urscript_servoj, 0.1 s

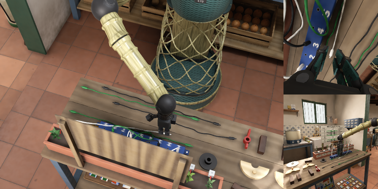R joints 104 24 56 82 109 63 142, 858 -79 865, 1 4 -100, -100 4 0, 25. Torso joints 643. Base. Camera 1556 -59 2308, -51 -10 -85, -18 98 0
servoj([1.8134, 0.4172, 0.9827, 1.4305, 1.9107, 1.1003, 2.4796])
rq_move(198)
set_torso([0.643])
set_base([0.000, 0.000, 0.0000])

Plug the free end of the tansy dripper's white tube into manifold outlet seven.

servoj([1.7951, 0.4271, 0.9673, 1.4456, 1.8895, 1.0702, 2.4796])
rq_move(210)
set_base([0.000, 0.000, 0.0002])
